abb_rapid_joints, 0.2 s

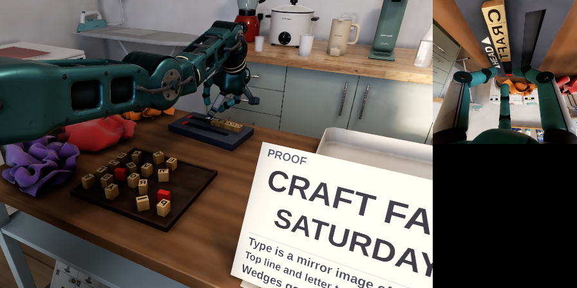R joints 4 72 34 1 -71 -130, 759 34 72, 13 50 -85, -74 63 25, 32, tips 0 -25 152, 21 12 152, -21 12 152. Torso joints 534. Base. Camera 1 -355 406, 79 39 -47, 45 -89 2
MoveAbsJ [3.7,72.4,33.6,1.2,-70.8,-129.8], vmax, fine, tool0;
g_MoveTo 32.3;
Set_thumb [0.0,-24.8,152.2];
Set_index [21.3,12.3,151.9];
Set_middle [-20.8,12.0,152.2];
Set_torso [533.6];
Set_base [0.0,0.0,0.0];

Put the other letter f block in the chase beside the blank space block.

MoveAbsJ [3.7,72.6,33.6,1.2,-71.0,-129.8], vmax, fine, tool0;
Set_thumb [0.0,-24.7,152.2];
Set_index [20.9,12.6,152.0];
Set_middle [-21.0,12.4,152.4];
Set_torso [555.0];
Set_base [0.2,0.0,0.0];
